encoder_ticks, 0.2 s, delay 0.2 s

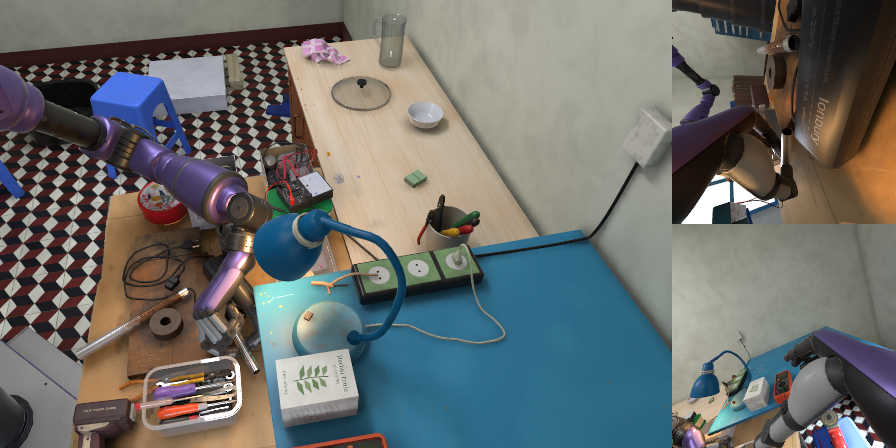R joints 52 35 -45 102 -93 40 -143, 781 -9 422, -20 87 -45, 94 30 17, 168, tips 26 -19 216, 37 182 218, 7 183 219, -22 184 213, -49 181 180. L joints -4 39 5 105 90 -73 -134, 615 440 34, 69 -29 -67, 44 90 7, 4, tips 29 -61 195, 31 -103 197, 11 -79 109, -18 -76 98, -39 -73 89. Torso joints 415. Camera 1103 37 1142, -35 58 -74, 85 53 2
2641,2450,1535,3203,993,2501,423,168,26,-19,216,37,182,218,7,183,219,-22,184,213,-49,181,180,1999,2495,2107,3242,3076,1219,519,4,29,-61,195,31,-103,197,11,-79,109,-18,-76,98,-39,-73,89,415

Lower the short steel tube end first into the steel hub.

2642,2450,1535,3203,993,2502,423,168,26,-18,216,37,182,218,7,183,219,-22,184,213,-49,181,180,1996,2567,2086,3356,3009,1177,801,0,30,-70,192,33,-94,194,11,-79,109,-18,-76,98,-38,-73,89,415
